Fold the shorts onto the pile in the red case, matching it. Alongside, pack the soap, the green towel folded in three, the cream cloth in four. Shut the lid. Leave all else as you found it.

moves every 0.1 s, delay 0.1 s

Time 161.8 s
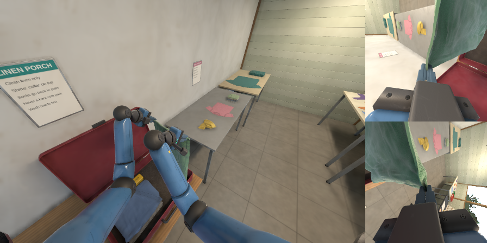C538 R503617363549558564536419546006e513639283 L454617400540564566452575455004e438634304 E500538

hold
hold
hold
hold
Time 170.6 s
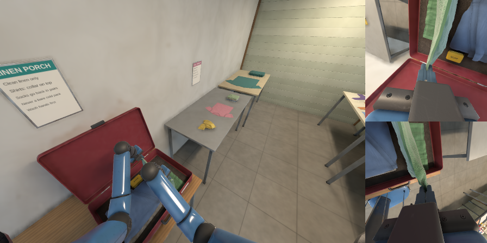C538 R479677337524591533555459573006e522650268 L430678374514590540441540430004e438653277 E500538

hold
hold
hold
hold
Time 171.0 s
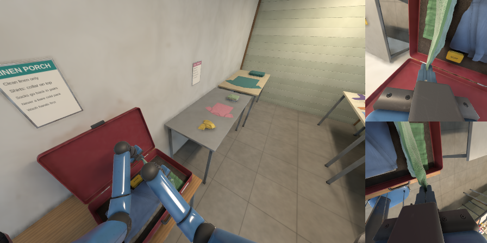C538 R479677337524591533555459573006e522650268 L430678374514590540441540430004e438653277 E500538

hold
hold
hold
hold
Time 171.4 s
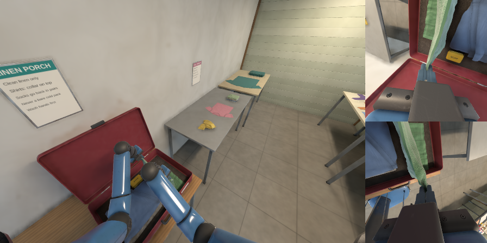C538 R479677337524591533555459573006e522650268 L430678374514590540441540430004e438653277 E500538

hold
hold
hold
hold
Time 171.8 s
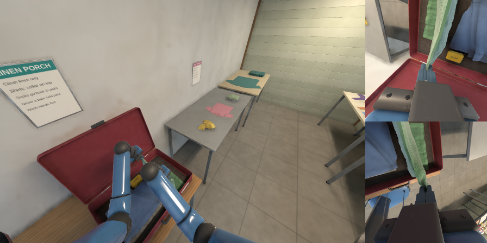C538 R479677337524591533555459573006e522650268 L430678374514590540441540430004e438653277 E500538

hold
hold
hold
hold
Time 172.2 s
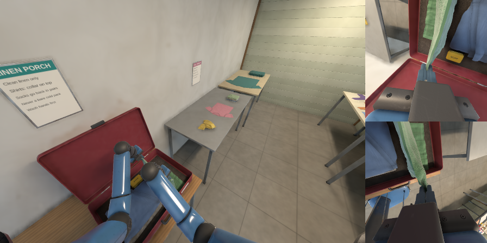C538 R479677337524591533555459573006e522650268 L430678374514590540441540430004e438653277 E500538

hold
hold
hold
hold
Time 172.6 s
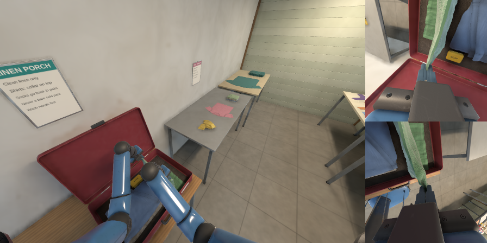C538 R479677337524591533555459573006e522650268 L430678374514590540441540430004e438653277 E500538

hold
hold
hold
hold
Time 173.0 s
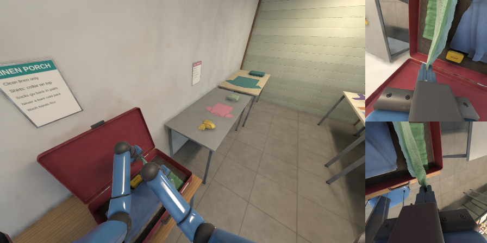C538 R479677337524591533555459573006e522650268 L430678374514590540441540430004e438653277 E500538

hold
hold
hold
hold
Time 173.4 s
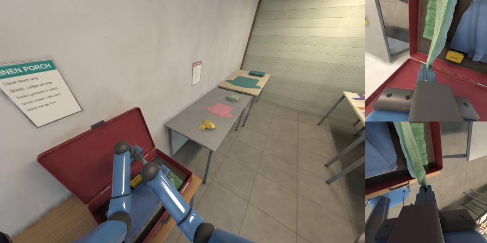C538 R479677337524591533555459573006e522650268 L430678374514590540441540430004e438653277 E500538

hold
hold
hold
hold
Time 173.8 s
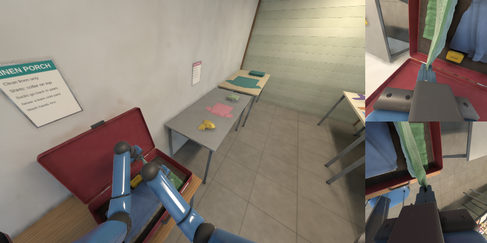C538 R479677337524591533555459573006e522650268 L430678374514590540441540430004e438653277 E500538

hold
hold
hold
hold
